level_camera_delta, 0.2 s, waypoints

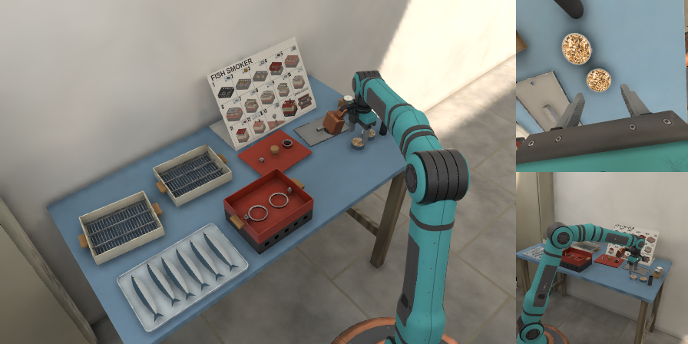R 334 1069 1225, -1 100 0, 46 0 -89, 66. Base. Camera 1933, -2 72 70, 100 3 0

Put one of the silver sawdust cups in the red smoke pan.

R510512510500496499500 B500500500
